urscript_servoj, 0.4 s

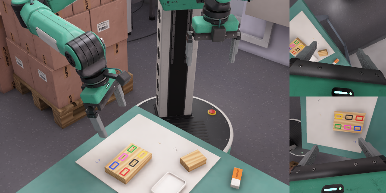R joints 71 53 -68 84 -90 87 -32, 660 -344 124, 3 25 -97, 88 -47 -10, 110. L joints 97 9 -90 87 -83 92 -102, 568 -63 224, 0 0 -100, 0 100 0, 110. Torso joints 614. Camera 1404 -353 751, -79 10 -60, 13 99 0
servoj([1.2473, 0.9163, -1.1869, 1.4716, -1.5740, 1.5203, -0.5522]) # right
rq_move(0) # right
servoj([1.7009, 0.1632, -1.5711, 1.5163, -1.4465, 1.5984, -1.7865]) # left
rq_move(0) # left
set_torso([0.614])

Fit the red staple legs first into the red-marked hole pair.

servoj([1.4123, 0.7980, -1.3537, 1.4167, -1.6315, 1.5935, -0.2777]) # right
